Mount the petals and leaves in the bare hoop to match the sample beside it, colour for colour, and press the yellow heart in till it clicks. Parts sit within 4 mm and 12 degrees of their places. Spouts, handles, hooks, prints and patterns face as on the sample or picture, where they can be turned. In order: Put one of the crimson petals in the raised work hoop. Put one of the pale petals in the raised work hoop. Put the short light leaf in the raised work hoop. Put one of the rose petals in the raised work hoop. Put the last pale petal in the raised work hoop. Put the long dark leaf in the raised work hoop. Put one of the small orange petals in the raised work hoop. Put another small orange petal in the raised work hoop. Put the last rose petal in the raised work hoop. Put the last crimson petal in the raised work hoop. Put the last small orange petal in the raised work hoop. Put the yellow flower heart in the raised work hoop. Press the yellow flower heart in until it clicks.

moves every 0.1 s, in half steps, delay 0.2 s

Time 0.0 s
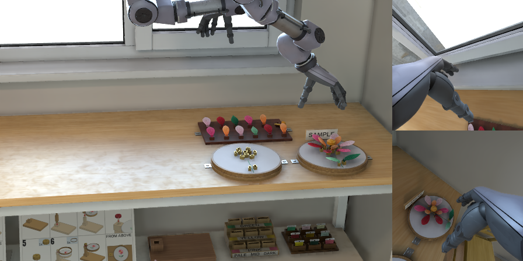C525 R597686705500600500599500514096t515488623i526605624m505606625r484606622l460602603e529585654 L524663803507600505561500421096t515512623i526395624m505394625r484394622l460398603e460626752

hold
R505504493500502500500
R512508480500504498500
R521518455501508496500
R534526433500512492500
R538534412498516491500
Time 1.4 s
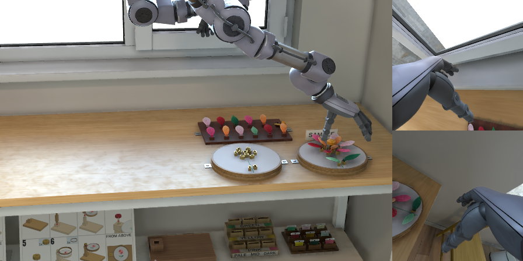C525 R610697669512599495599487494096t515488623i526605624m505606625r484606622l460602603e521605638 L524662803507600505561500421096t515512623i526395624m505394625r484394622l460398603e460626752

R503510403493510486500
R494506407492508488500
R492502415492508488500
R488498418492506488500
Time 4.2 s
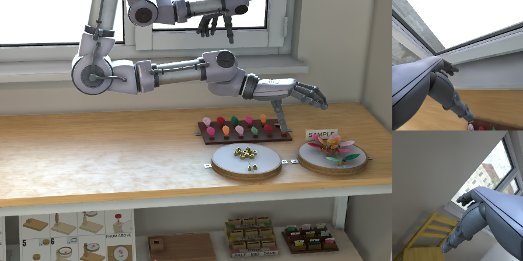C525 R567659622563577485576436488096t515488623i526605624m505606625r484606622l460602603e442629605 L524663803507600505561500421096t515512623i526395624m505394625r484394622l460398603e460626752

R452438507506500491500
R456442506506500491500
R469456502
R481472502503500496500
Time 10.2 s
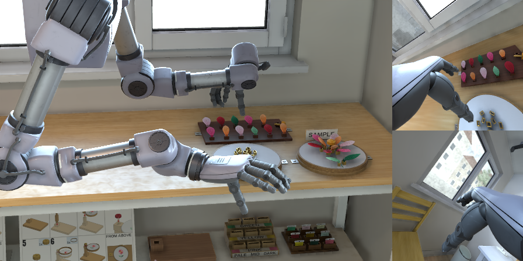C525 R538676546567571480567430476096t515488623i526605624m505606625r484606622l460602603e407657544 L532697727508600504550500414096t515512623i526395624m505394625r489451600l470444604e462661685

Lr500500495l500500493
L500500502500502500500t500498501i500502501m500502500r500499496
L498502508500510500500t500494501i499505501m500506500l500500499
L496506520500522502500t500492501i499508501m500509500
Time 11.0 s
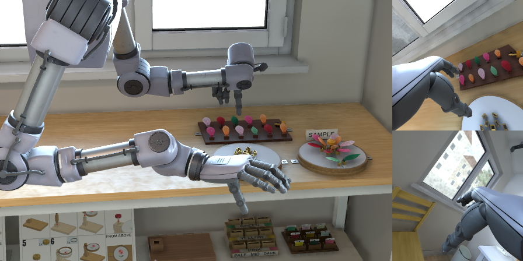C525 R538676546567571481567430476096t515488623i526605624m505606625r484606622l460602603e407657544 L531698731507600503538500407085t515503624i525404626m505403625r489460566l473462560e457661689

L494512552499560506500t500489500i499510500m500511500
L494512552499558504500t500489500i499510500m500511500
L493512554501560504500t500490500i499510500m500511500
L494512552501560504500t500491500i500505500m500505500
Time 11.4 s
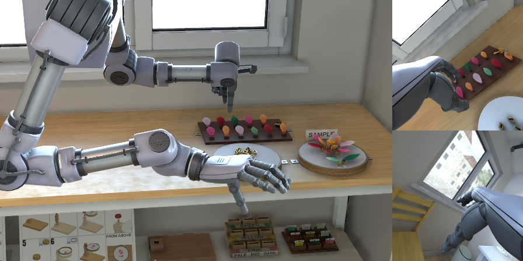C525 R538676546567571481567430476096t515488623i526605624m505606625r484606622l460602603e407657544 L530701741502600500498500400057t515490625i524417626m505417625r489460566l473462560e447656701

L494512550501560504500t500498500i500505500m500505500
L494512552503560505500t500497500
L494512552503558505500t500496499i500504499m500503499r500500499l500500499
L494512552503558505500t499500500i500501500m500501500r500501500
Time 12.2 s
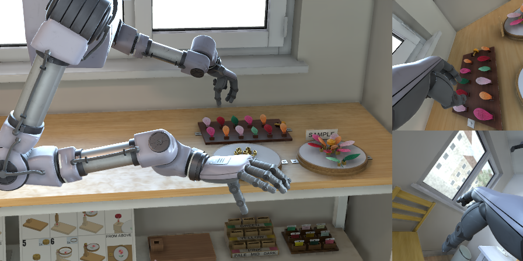C525 R538676546567571481567430476096t515488623i526605624m505606625r484606622l460602603e407657544 L527706762496600504424500436034t515478624i523429626m505429625r489460566l473462559e433635726

L495510546506552501500
L495508536504542501500
L497510526504530501500
L497512516502518500500
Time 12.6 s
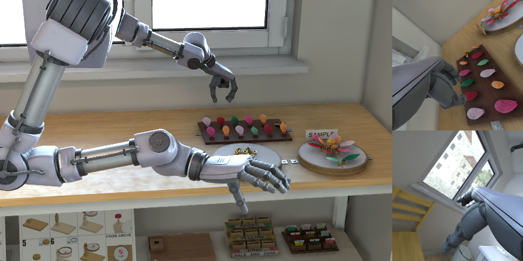C525 R538676546567571481567430476096t515488623i526605624m505606625r484606622l460602603e407657544 L526708772497600509404500470034t515478624i523429626m505429625r489460566l473462560e435628731

L499514504
L500514500
hold
hold
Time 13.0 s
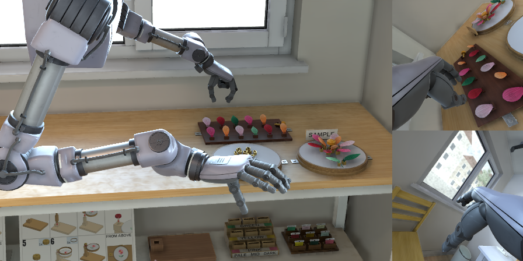C525 R538676546567571480567430476096t515488623i526605624m505606625r484606622l460602603e407657544 L525711776498599511401500485034t515478624i523429626m505429625r489460566l473462560e438628732

hold
hold
hold
L500516500
L500532500500502500500
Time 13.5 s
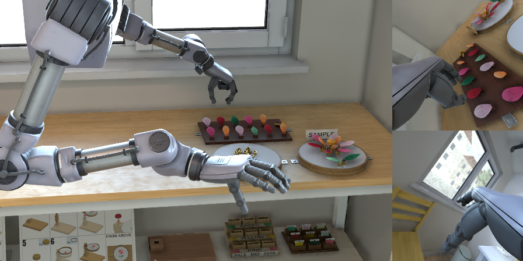C525 R538676546567571480567430476096t515488623i526605624m505606625r484606622l460602603e407657544 L526712776498599511401500485034t515478624i523429626m505429625r489460566l473462560e439629731

L500548500
L502552500
L502546500
L500532498
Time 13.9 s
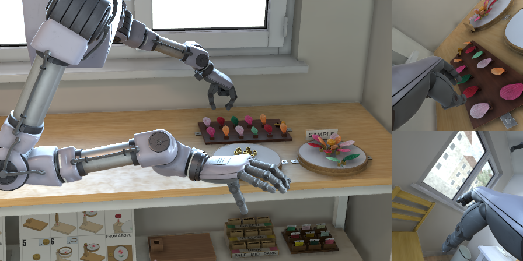C525 R538676546567571480567430476096t515488623i526605624m505606625r484606622l460602603e407657544 L525719776498599511401500486034t515478624i523429626m505429625r489460566l473462560e442633728

hold
L500504502
hold
hold
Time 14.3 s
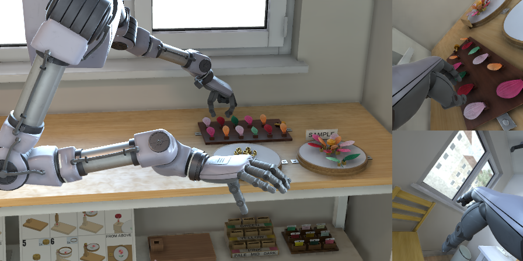C525 R538676546567571480567430476096t515488623i526605624m505606625r484606622l460602603e407657545 L526724776498599511401500486034t515478624i523429626m505429625r489460566l473462560e446638724

hold
L500504500
L500508500
L500514500500500498500
L500518500
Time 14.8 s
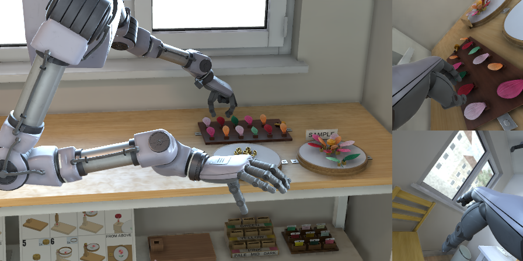C525 R538676546567571480567430476096t515488623i526605624m505606625r484606622l460602603e407657544 L526724776498599511401500486034t515478624i523429626m505429625r489460566l473462560e447638724

L500520500
L500516498t500499500i500503500m500502500
L500512500t500496500i499506500m500505500
Li499506500m500505500
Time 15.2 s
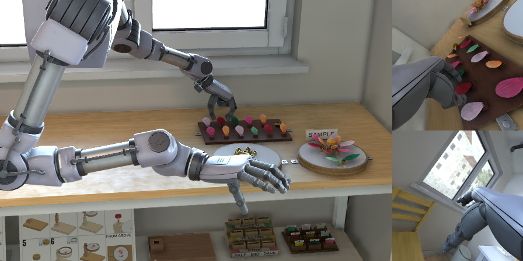C525 R538676546567571480567430476096t515488623i526605624m505606625r484606622l460602603e407657544 L526728776499599511401501486034t515478624i523429626m505429625r489460566l473462560e449640722

Lt500496500i499506500m500505500
L500502500t500499500i499507499m500505500
Li500502499m500501500
Lt501491498i500505498m500503498r500500499l500500499
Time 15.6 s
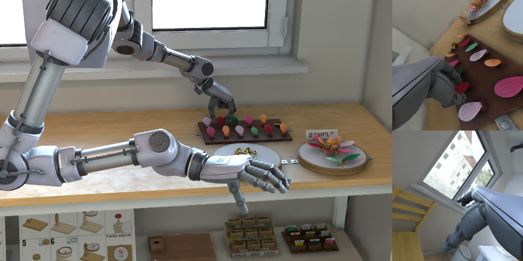C525 R538676546567571480567430476096t515488623i526605624m505606625r484606622l460602603e407657544 L526729776499599511401501486025t515475624i522435626m505434626r489460566l473462560e450641722

Lt502481495i499508497m500507496r500500497l500500497
L498500500t502476493i499512497m500510496
Lt502478493r500500497l500500497
Li499512496m500510496r500500497l500500498
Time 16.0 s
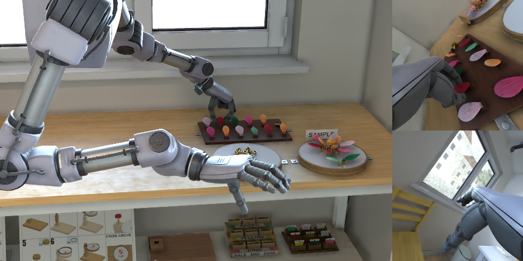C525 R538676546567571480567430476096t515488623i526605624m505606625r484606622l460602603e407657544 L526729776499599511401501486023t515474624i522436625m505436625r489460565l473462559e451641721

L500498502i499513496l500500498
L500490502r500500497l500500498
L500478502
L498458500500498498500r500499497l500499498
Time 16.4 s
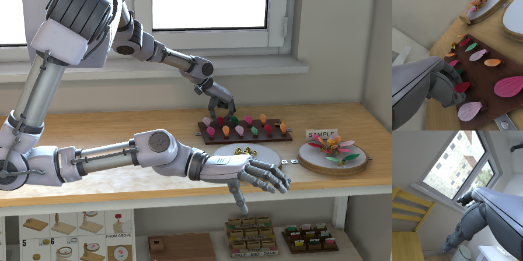C525 R538676546567571480567430476096t515488623i526605624m505606625r484606622l460602603e407657544 L526729776499599511401501486022t515473624i522436626m505436625r489460561l473462555e450641722

L499446496500494500500
L500444478502486500500
L504448458502474502500r500499498l500499498
L505462434502460502500
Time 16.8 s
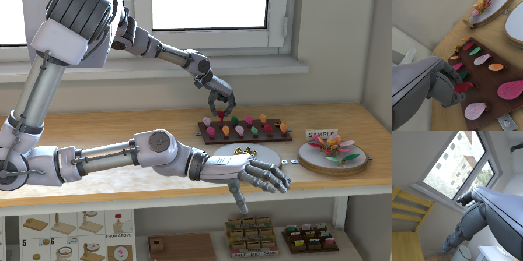C525 R538676546567571481567430476096t515488623i526605624m505606625r484606622l460602603e407657544 L526722776499599512401501484022t515473624i522437626m505436625r488459558l473461553e444637725

L508476420504448503500
L507490412504442501500
L507496412504440501500
L507500412504440503500
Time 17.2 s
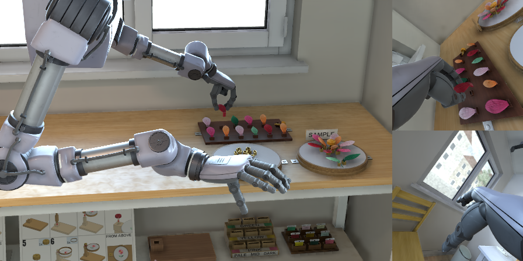C525 R538676546567571480567430476096t515488623i526605624m505606625r484606622l460602603e407657544 L526713765494599513408499460022t515473624i522437626m505436625r488458556l472461551e434637724

L510500410503438505500
L508502410501440506500
L508502410501438506500
L508504410501440506500
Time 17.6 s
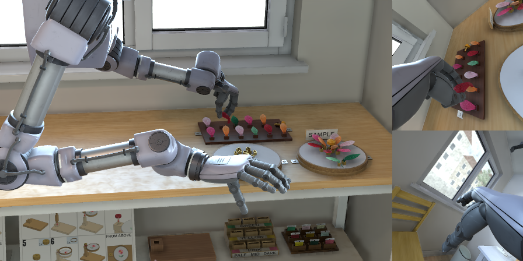C525 R538676546567571480567430476096t515488623i526605624m505606625r484606622l460602603e407657545 L527713747487599512433500426022t515473624i522437626m505436625r488458556l472461551e437652708

L508502410501440506500
L508502410498440508500
L507504414498442508500
L507506424499450506500
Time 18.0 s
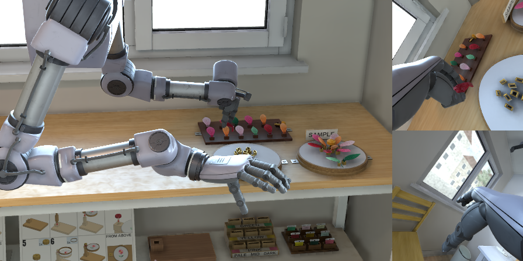C525 R538676546567571480567430476096t515488623i526605624m505606625r484606622l460602603e407657545 L528713729481598506470500405022t515473624i522437626m505436625r488458556l472461551e449662687

L507512436497458505500
L504522458497472504500
L502528478499484504500
L500532490500494502500
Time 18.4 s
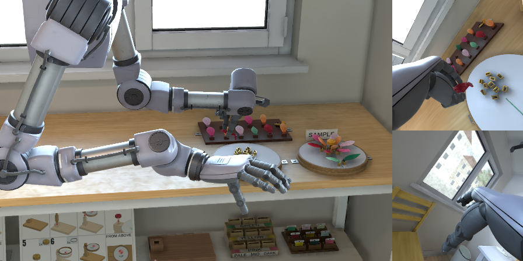C525 R538676546567571480567430476096t515488623i526605624m505606625r484606622l460602603e407657545 L529714713477597497506498400022t515473624i522437626m505436625r488458556l472461551e461664672

L499530496
L498522500
L500512500
hold
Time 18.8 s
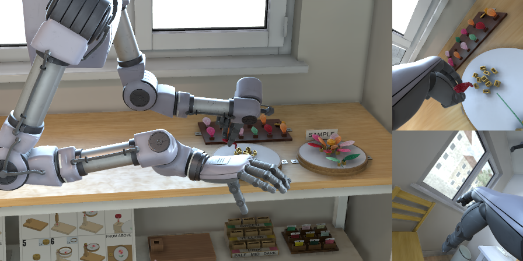C525 R538676546567571480567430476096t515488623i526605624m505606625r484606622l460602603e407657544 L529720710476597495513498401022t515473624i522437626m505436625r488458556l472461551e464664670

hold
hold
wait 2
L500502500502496498500
L500502498506494499500
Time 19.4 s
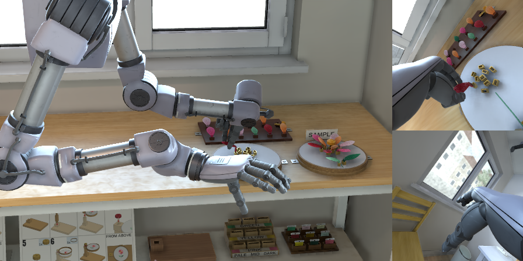C525 R538676546567571480567430476096t515488623i526605624m505606625r484606622l460602603e407657544 L529721710476597495513498401022t515473624i522437626m505436625r488458556l472461551e465664669

L501504496
L502506498502498500500
L500506502
L500504502
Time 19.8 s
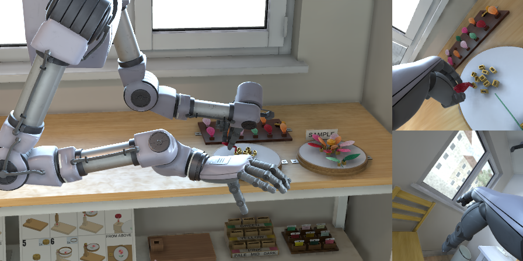C525 R538676546567571480567430476096t515488623i526605624m505606625r484606622l460602603e407657544 L529722710476597497515501401022t515473624i522437626m505436625r488458556l472461551e465664668

L498504500
L500504500
L502504500499500506500
L504504501500500512500
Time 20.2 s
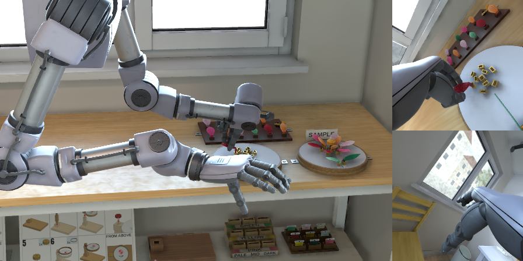C525 R538676546567571480567430476096t515488623i526605624m505606625r484606622l460602603e407657544 L529723710476597497516501401022t515473624i522437626m505436625r488458556l472461551e465664669

L504504501499500514500
L502504498498500512500
hold
hold
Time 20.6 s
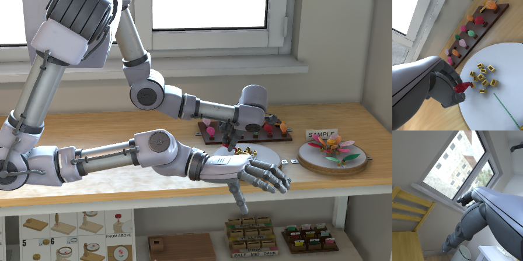C525 R538676546567571480567430476096t515488623i526605624m505606625r484606622l460602603e407657544 L530723710469595496516501401021t515473624i522437626m505436625r488458556l472461551e469663668

hold
hold
hold
L500502500499500504500t503473491i499516494m500513495r500499500l500499500
L502506500498500508500t503472490
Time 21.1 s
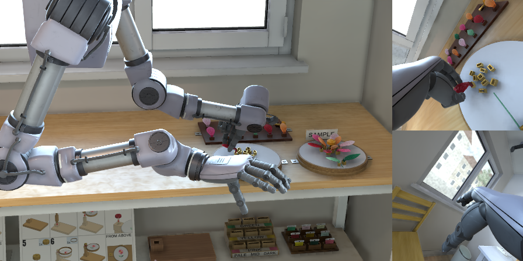C525 R538676546567571480567430476096t515488623i526605624m505606625r484606622l460602603e407657544 L530723710468595496516501401021t515473624i522437626m505436625r488458556l472461551e471662668

L504508501498500508500m500514494
L502508498499500506500t504471489
L502508498
L502508498500500502500
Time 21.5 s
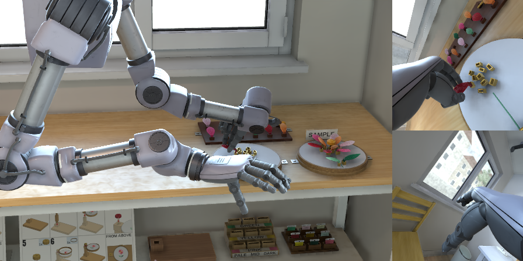C525 R538676546567571480567430476096t515488623i526605624m505606625r484606622l460602603e407657544 L530724710464593495516501401021t513473624i522438625m505436625r488457556l472460551e473662669

L500508498
L502508498
hold
hold
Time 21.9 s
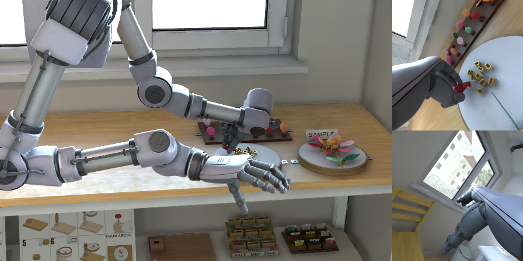C525 R538676546567571480567430476096t515488623i526605624m505606625r484606622l460602603e407657544 L530725710463593495516501401021t513473624i522437625m505436625r488457556l472460551e475661668

Lt506471490
hold
hold
L500500500
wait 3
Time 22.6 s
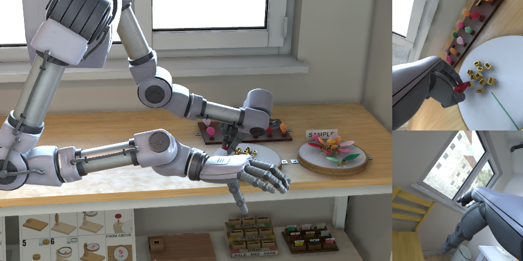C525 R538676546567571480567430476096t515488623i526605624m505606625r484606622l460602603e407657544 L530726710463593495516501401021t514473624i522438625m505436625r488457556l472460551e475661668

L500500500t506471489
hold
hold
hold
hold
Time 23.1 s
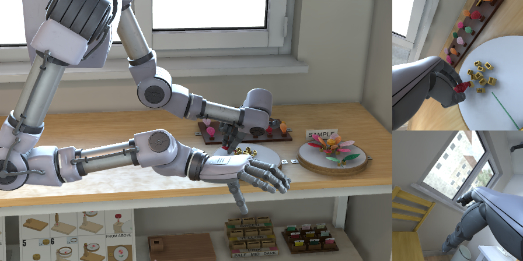C525 R538676546567571480567430476096t515488623i526605624m505606625r484606622l460602603e407657544 L530725710463593495516501401021t515473624i522438625m505436625r488457556l472460551e474661668

L502502500t503485496i499508498m500507497
L502504500t499500500i500501500m500501500
Lt500501500i500499500m500499500
hold
L502502498t501500500i500499500m500499500
Li500499500m500499500
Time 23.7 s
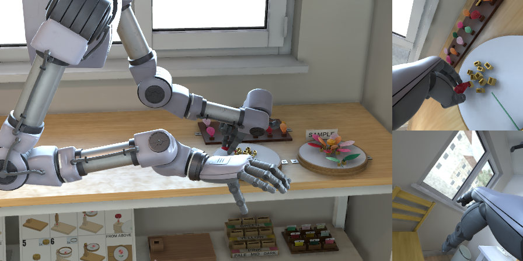C525 R538676546567571480567430476096t515488623i526605624m505606625r484606622l460602603e407657544 L530726710463593495516501401024t514476624i522437626m505435626r488457556l472460551e475661668

Lt501501500i500498500m500498500
L500498500
L500494500i500498500r500501501l500500501
L500484500t500499500r500502505l500501504
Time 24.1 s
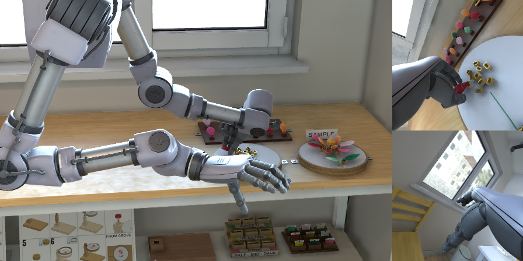C525 R538676546567571480567430476096t515488623i526605624m505606625r484606622l460602603e407657544 L530726710463593495516501401027t515476624i522435625m505433626r488457556l472460551e475661668

L500472502t500498500i500499500r500503506l500501504
L499458504500502500500t500498500r500502506l500501504
L495454515500510498500t500502500i500496500m500496500r500501505l500501504
L490460531501522496500r500500504l500501503
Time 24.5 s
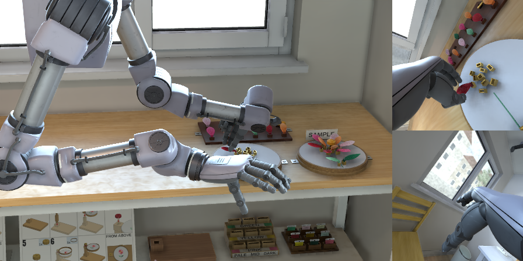C525 R538676546567571480567430476096t515488623i526605624m505606625r484606622l460602603e407657544 L530722710463593495516501401027t515475624i522433625m505432626r489460561l473461555e474661669

L484474550501536494500l500501503
L481486566500548492500
L478494577500556492500
L476498581498558491500
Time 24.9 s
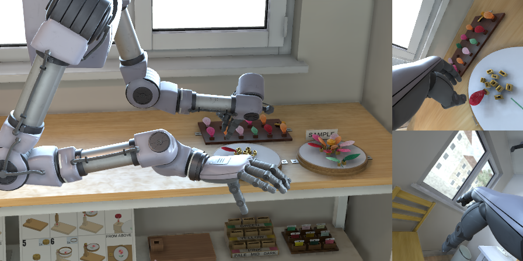C525 R538676546567571481567430476096t515488623i526605624m505606625r484606622l460602603e407657544 L528715718466594502497501400033t515477624i523429626m505429626r489460566l473462559e466663673

L476500581496558489500
L476500581496558489500
L475500583496558491500
L476500581494558491500
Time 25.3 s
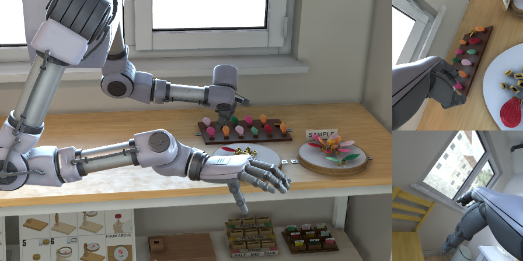C525 R538676546567571481567430476096t515488623i526605624m505606625r484606622l460602603e407657544 L524714734475596512457500410033t515477624i523429626m505428626r489460566l473462560e447662688

L478500581492558490500
L475500583491558492500
L475498585491558494500
L475500585489558494500
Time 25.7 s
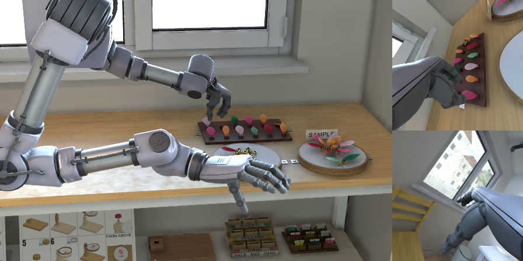C525 R538676546567571481567430476096t515488623i526605624m505606625r484606622l460602603e407657544 L520715751486598516425500434033t515477624i523429626m505428626r489460566l473462560e431649710

L478502579491552496500
L482508568493544496500
L487516556495536497500
L489528543495528497500
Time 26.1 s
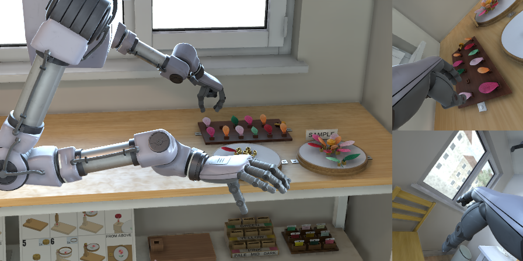C525 R538676546567571481567430476096t515488623i526605624m505606625r484606622l460602603e407657544 L515715767495599514405499468033t515477624i523429626m505428626r489460566l473462560e426630728

L493534527496518499500
L496534511
L498528502
L500520500
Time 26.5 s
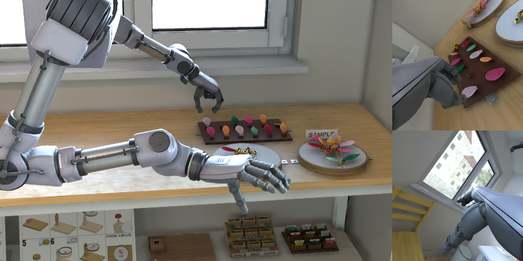C525 R538676546567571480567430476096t515488623i526605624m505606625r484606622l460602603e407657544 L514721775499599511401500485033t515477624i523429626m505428626r489460566l473462560e431628730

L500512498
hold
hold
hold
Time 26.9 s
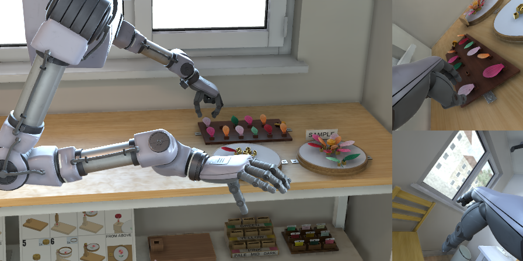C525 R538676546567571480567430476096t515488623i526605624m505606625r484606622l460602603e407657544 L513724775498599511401500485033t515477624i523429626m505428626r489460566l473462560e434632728

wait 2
L500504500
L500508500
L500514500500502498500
L500518500
